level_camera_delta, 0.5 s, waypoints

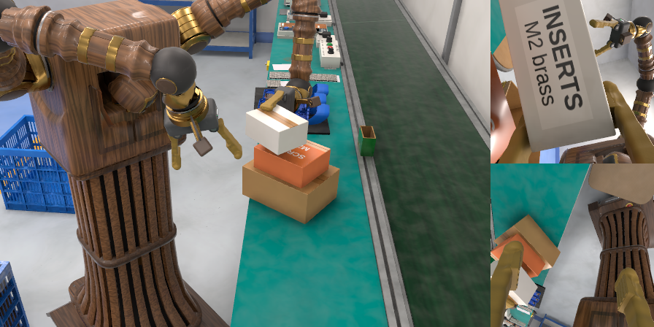R -68 475 803, 19 92 35, -98 21 0, 100. L 58 549 1094, -44 -1 -90, 1 -100 0, 60. Camera 772, 0 52 85, 100 -1 0

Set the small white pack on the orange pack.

R498500499500500501500 L494530570500477500491
